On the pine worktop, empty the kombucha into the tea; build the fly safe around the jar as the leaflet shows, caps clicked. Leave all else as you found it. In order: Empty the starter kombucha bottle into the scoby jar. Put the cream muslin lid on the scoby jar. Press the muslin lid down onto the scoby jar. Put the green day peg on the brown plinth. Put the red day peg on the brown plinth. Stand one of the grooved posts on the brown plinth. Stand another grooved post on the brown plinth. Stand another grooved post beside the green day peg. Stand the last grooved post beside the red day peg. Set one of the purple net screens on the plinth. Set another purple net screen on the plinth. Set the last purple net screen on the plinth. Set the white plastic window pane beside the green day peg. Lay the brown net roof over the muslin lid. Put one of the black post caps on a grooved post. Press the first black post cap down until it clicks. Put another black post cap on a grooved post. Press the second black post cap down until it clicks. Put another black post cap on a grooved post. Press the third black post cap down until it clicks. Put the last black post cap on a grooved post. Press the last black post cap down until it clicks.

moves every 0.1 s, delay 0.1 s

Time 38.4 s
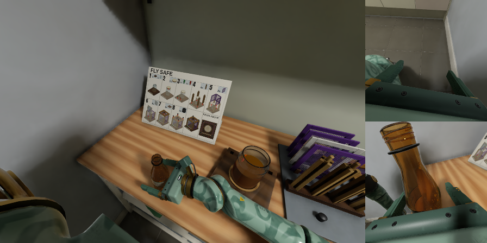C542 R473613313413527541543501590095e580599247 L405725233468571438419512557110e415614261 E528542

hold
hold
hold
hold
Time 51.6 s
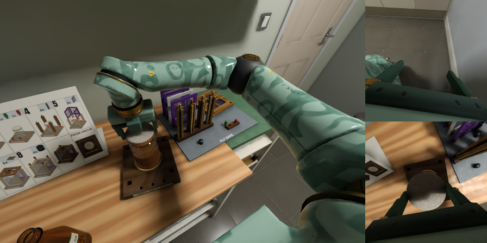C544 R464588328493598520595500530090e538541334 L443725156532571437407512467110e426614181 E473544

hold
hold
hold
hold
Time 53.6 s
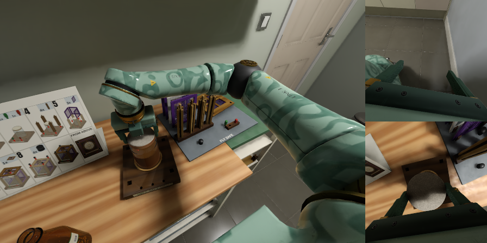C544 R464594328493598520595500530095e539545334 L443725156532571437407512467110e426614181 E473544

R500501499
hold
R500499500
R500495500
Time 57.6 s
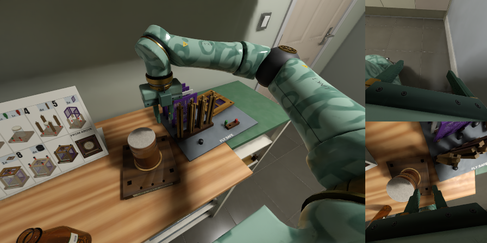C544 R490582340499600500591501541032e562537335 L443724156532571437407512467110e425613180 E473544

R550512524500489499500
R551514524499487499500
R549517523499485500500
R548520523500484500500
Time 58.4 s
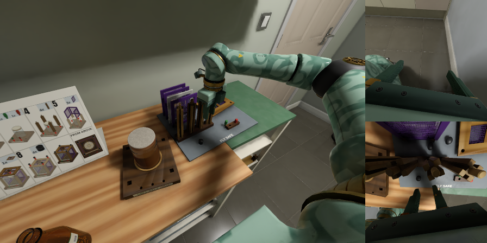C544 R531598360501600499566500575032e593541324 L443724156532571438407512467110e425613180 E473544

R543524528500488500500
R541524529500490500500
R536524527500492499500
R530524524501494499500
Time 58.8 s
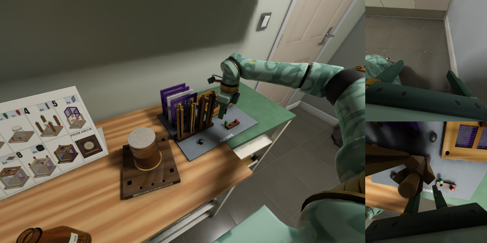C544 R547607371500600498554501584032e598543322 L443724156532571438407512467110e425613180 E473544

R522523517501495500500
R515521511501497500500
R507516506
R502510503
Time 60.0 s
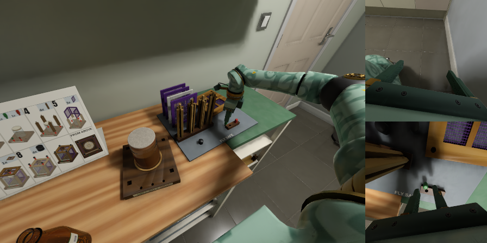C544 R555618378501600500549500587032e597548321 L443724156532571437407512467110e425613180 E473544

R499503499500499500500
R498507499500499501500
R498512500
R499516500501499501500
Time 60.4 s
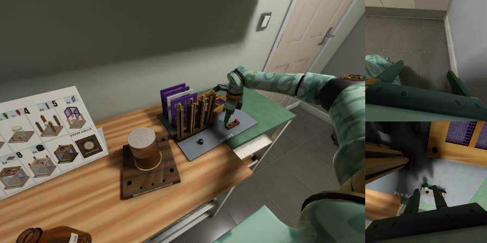C544 R555620378500600500549500587032e597548322 L443724156532571438407512467110e425613180 E473544

R500514499
R500509499
hold
R500501500
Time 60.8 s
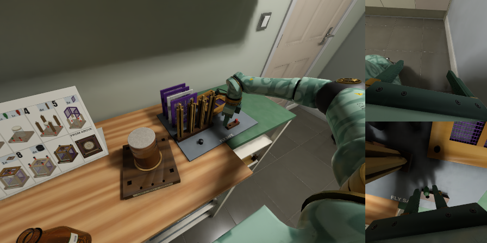C544 R555626378500600500548500588032e597551322 L443724156532571438407512467110e425613180 E473544

hold
R500499500500500500468
R500499500
hold
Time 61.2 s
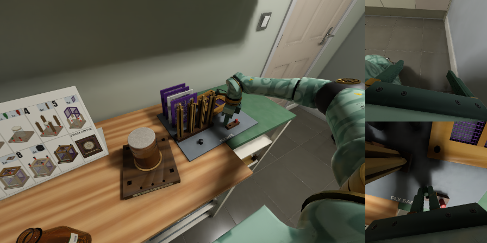C544 R555626378500600500548500588013e597551322 L443724156532571437407512467110e425613180 E473544

hold
hold
hold
R500494500
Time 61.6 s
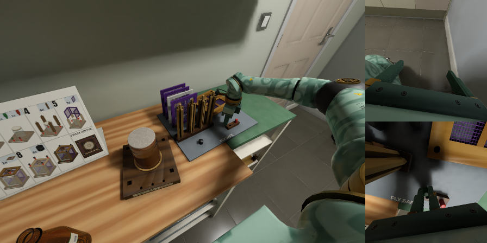C544 R555626378500600500548500588013e597551322 L443724156532571437407512467110e425613180 E473544

R500488500
R500478499
R498470498
R492460495500498500500
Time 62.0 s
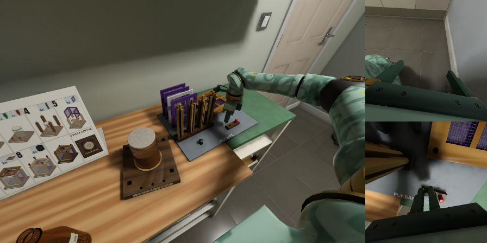C544 R554617377500600501548500588013e598548321 L443724156532571437407512467110e425613180 E473544

R485456490499495500500
R474459483499491500500
R465466478499488500500
R460475472499486500500
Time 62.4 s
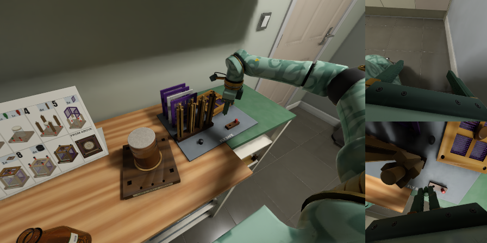C544 R544600371499600500537500593013e598542322 L443724156532571437407512467110e425613180 E473544

R459482468499484500500
R458489464500482500500
R458493462500481500500
R459496462499481500500
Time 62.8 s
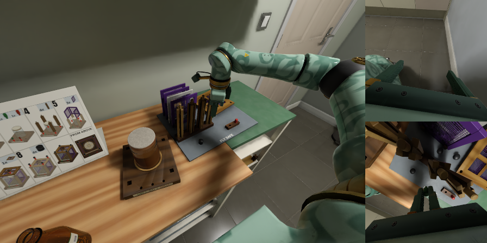C544 R529595359500600501516499599013e594540324 L443724156532571437407512467110e425613180 E473544

R460497462499481501500
R460499461499480501500
R461500462499480501500
R462501462499480500500
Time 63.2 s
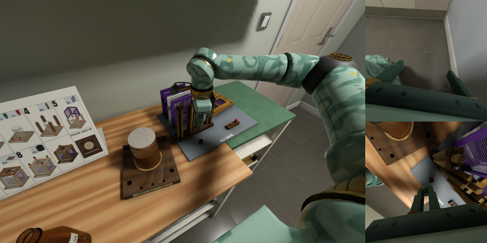C544 R510594341500600500484500599013e582539330 L443724156532571437407512467110e425613180 E473544

R462502462499481500500
R461504461499481501500
R461504461499481501500
R460505461500481501500
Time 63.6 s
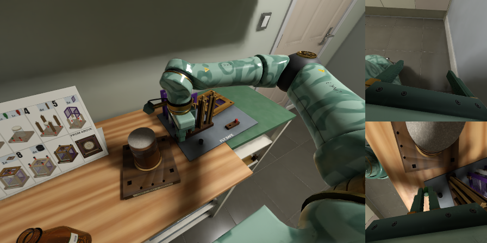C544 R493596325500600499456501590013e565540334 L443724156532571437407512467110e425613180 E473544

R460507462500482501500
R459511463500483500500
R460515464499485500500
R462520468499488501500
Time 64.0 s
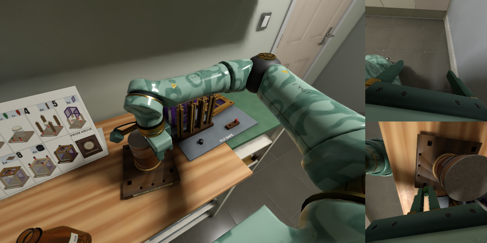C544 R476600309501600499435501576013e543542334 L443724156532571437407512467110e425613180 E473544

R465525472500491501500
R473528479500493501500
R481529485500495501500
R490526493
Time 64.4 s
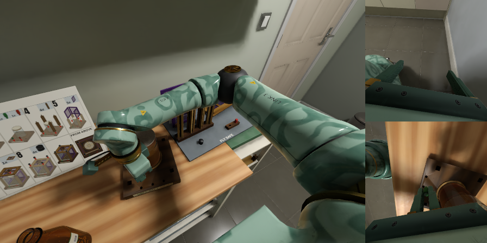C544 R464612299501600499427501569013e529549331 L443725156532571438407512467110e426613180 E473544

R495520497500499501500
R499514499
R500509500
hold
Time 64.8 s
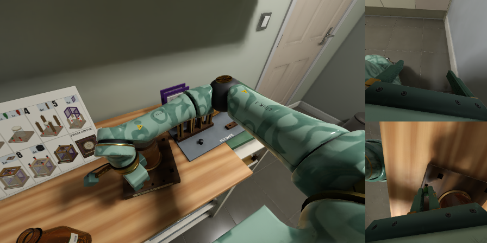C544 R463618299500600499426501568013e527553330 L443724156532571438407512467110e425613180 E473544

hold
hold
hold
hold
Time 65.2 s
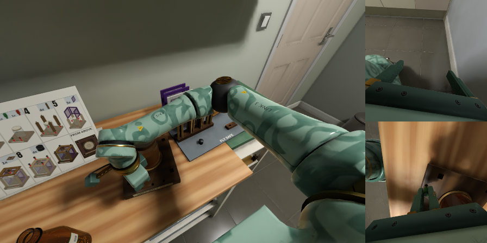C544 R463619299500600499427501568013e528553330 L443724156532571437407512467110e425613180 E473544

hold
hold
R500504500
R500507500
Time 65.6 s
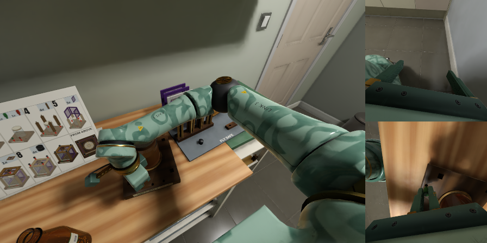C544 R463619299500600499427501568013e528554330 L443725156532571438407512467110e425613180 E473544

R500508499
R500506499
R500505500
R500505500
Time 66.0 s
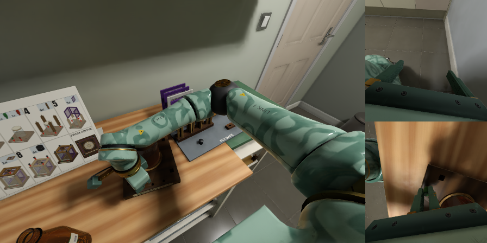C544 R463622299500600499427501568013e527555329 L443725156532571438407512467110e425613180 E473544

hold
R501502500
hold
hold
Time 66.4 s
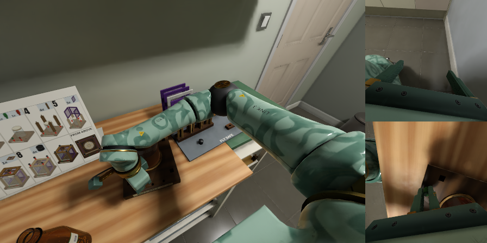C544 R463623299500600499427500568013e528556329 L443725156532571438407512467110e425613180 E473544

hold
R500504499
R500507499
R500509500
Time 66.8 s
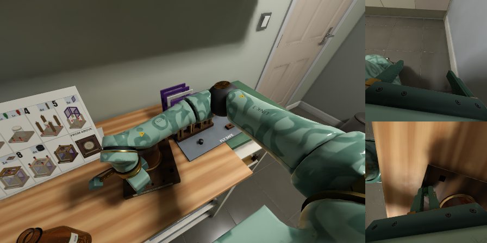C544 R463625299500600499427500568013e527557329 L443725156532571438407512467110e425613180 E473544

R501509500
R501507500
hold
hold
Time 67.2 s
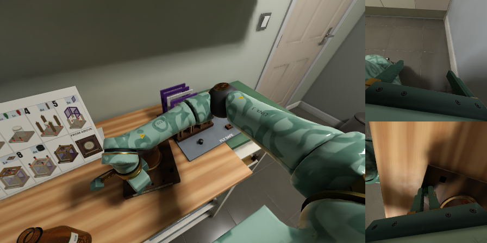C544 R463626299500600500427500568013e527557329 L443725156532571438407512467110e425614181 E473544

R501503500
R501500500500500499520
hold
R500499499
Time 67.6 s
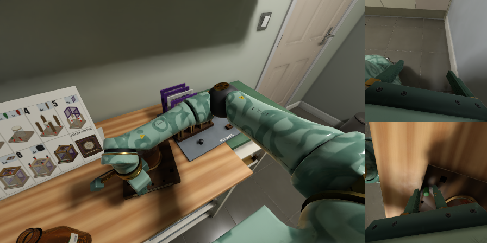C544 R463626299501600500427501568033e527557329 L443724156532571437407512467110e425613180 E473544

hold
hold
hold
R500495500
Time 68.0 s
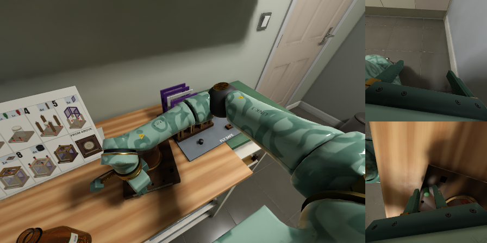C544 R463625299501600500427501568033e527557329 L443724156532571437407512467110e425613180 E473544

R500488500
R500478501
R502471501
R508467503500501500500
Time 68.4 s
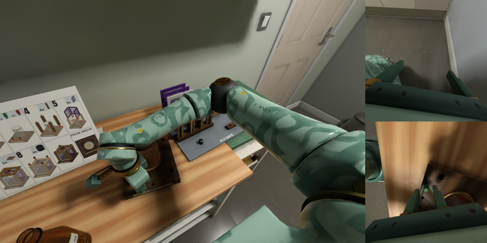C544 R463617299500600500427501568033e528552330 L443724156532571437407512467110e425613180 E473544

R516468506500503500500
R522474511499503500500
R527482516500503500500
R532486523500504500500
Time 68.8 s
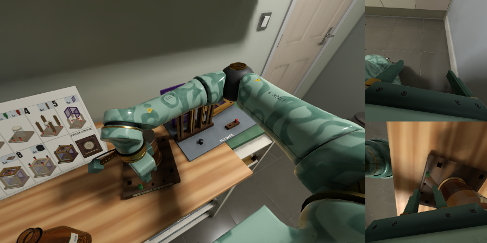C544 R472606303500600499429500571033e537544333 L443725156532571437407512467110e425613180 E473544

R537486529500504500500e547493507
R540487533500504500500
R541489534500504499500
R540490535500504499500
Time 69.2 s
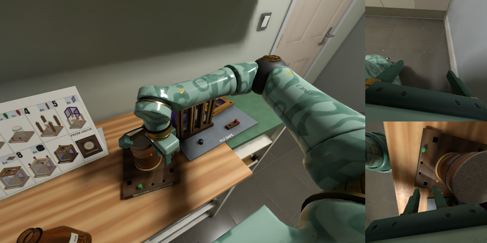C544 R488601316499600500434500575033e558541335 L443725156532571437407512467110e425614180 E473544

R540491535500504500500
R540492535500504500500
R541492536500504499500
R540494536500504499500
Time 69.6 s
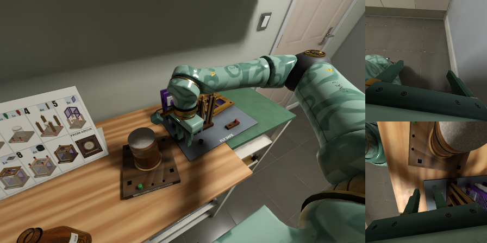C544 R505598331499600499438500579033e578538331 L443725156532571438407512467110e425614180 E473544

R540495535500504499500
R541498535501503500500
R541500535501503500500
R542502534500503499500
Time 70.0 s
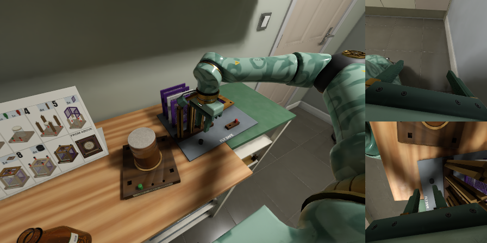C544 R520596344498600500442499581033e589537327 L443725156532571438407512467110e426614180 E473544

R542504534500503499500
R541507533501503500500
R542510532
R542513531501502499500
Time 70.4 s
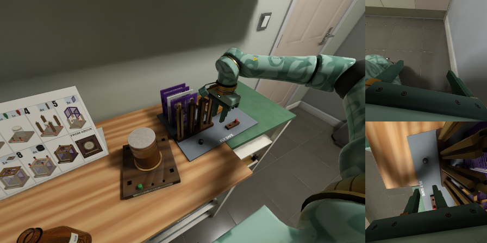C544 R540599360498600500445499584033e601539319 L443725156532571438407512467110e425614180 E473544

R542516531500502499500
R540519530
R538519528501501500500
R535520525501502500500
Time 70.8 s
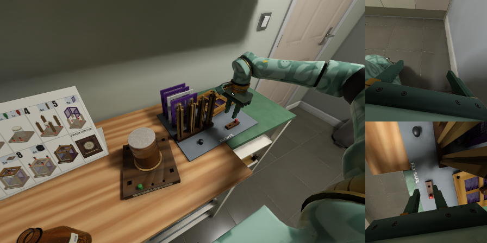C544 R555606371499600499447500585033e603540317 L443725156532571438407512467110e425614180 E473544

R529520521
R521520516
R514518511
R507514505
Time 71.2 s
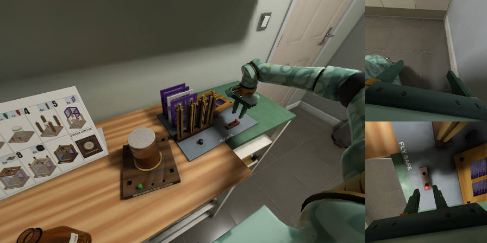C544 R568615380498600500448500586033e603544318 L443725156532571437407512467110e425614180 E473544

R503509502
hold
hold
hold
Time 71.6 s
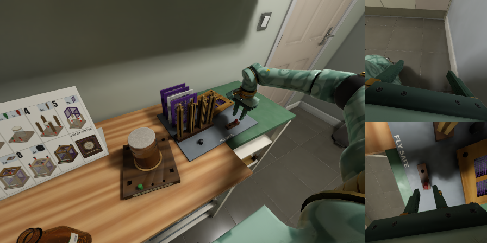C544 R568618380499600500448499586033e602545318 L443725156532571437407512467110e425614180 E473544

hold
hold
R499503499500500499500
R499508499
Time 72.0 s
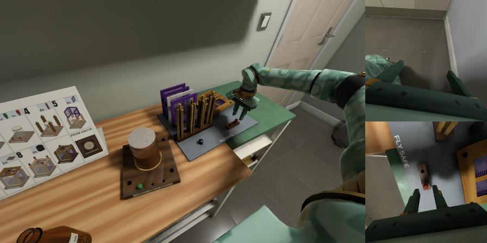C544 R568618380499600500448499586033e602545318 L443725156532571438407512467110e425614180 E473544

R499514499
R500517499
R500514499
R500509500
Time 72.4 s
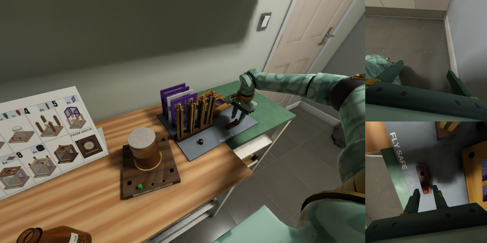C544 R568624380500600500448500586033e601547319 L443725156532571437407512467110e425614180 E473544

R500504500
hold
hold
R500499500500501500467
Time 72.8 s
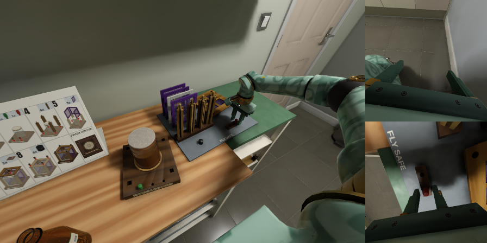C544 R568626380499600500448500586033e601548319 L443725156532571438407512467110e425614180 E473544

hold
hold
hold
hold
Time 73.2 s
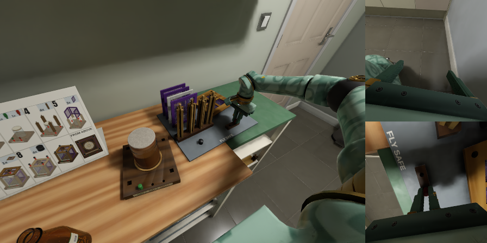C544 R568625380499600500449500586012e601548319 L443725156532571437407512467110e425614180 E473544

hold
R500495499
R500489499
R499481499
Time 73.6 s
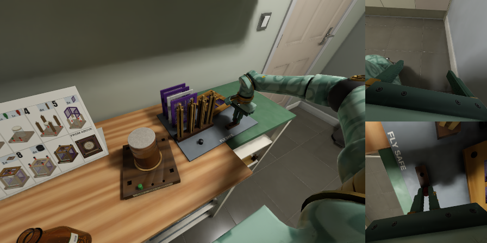C544 R568623380499600500449500586012e601547319 L443725156532571437407512467110e425614180 E473544

R496475497
R489473489
R480472481
R471473473
